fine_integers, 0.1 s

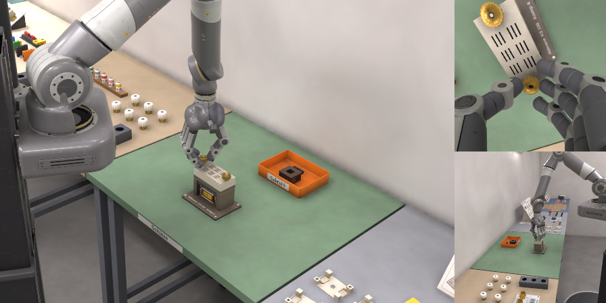R 440 252 138, 0 0 -100, -100 2 0, 21, tips 0 -22 175, 30 16 177, 0 22 179, -30 16 177. Base. Camera 62 -1297 1123, 24 82 -52, 97 -25 4
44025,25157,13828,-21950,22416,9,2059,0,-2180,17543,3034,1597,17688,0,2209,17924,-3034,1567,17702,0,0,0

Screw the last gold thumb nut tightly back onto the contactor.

44031,25184,13408,-21957,22404,11,576,0,-1631,17371,3034,1627,17695,0,1286,17653,-3034,1553,17706,-1,1,0
